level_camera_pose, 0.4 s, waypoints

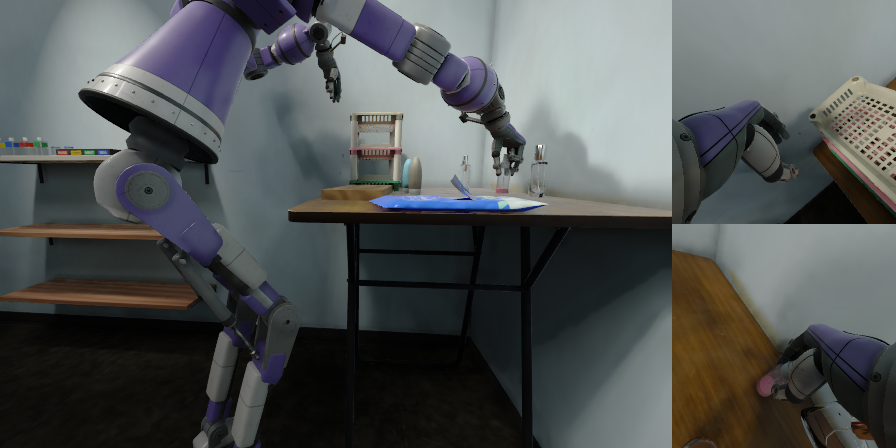R 501 -11 912, 2 100 0, 92 -2 39, 27, tips 15 25 124, 24 67 125, 6 66 125, -10 40 61. L -8 -296 1232, 1 100 0, -28 0 -96, 43, tips 15 -18 124, 24 -75 125, 6 -76 125, -10 -40 66. Base. Camera 806, 0 16 99, 100 0 0
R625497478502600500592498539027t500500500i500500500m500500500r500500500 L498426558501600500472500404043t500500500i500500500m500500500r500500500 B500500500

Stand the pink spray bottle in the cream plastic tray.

R625497478502600500592498539012t501512497i499493499m500494498r500501495
